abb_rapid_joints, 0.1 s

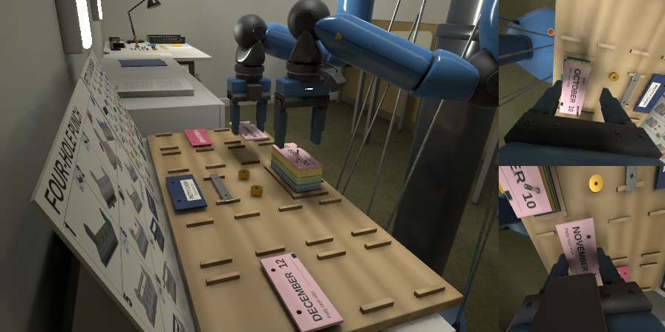R joints -12 -8 113 1 -105 -78, 377 -153 97, 0 1 -100, 100 -1 0, 55. L joints -36 -5 116 0 -110 -55, 335 31 129, 0 -1 -100, 100 -1 0, 71. Torso joints 710. Base. Camera 667 635 372, -32 -85 -41, -94 34 3
T_ROB_R: MoveAbsJ [-11.6,-8.0,112.7,0.5,-104.6,-77.8], vmax, fine, tool0;
T_ROB_R: g_MoveTo 55.0;
T_ROB_L: MoveAbsJ [-35.6,-5.2,115.8,0.3,-110.5,-54.8], vmax, fine, tool0;
T_ROB_L: g_MoveTo 71.1;
Set_torso [710.4];
Set_base [0.0,0.0,0.0];

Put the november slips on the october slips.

T_ROB_R: MoveAbsJ [-19.1,-7.5,117.3,0.6,-109.9,-70.3], vmax, fine, tool0;
T_ROB_R: g_MoveTo 49.1;
T_ROB_L: MoveAbsJ [-26.0,-5.9,116.1,0.1,-110.3,-64.3], vmax, fine, tool0;
Set_base [0.0,0.1,0.0];
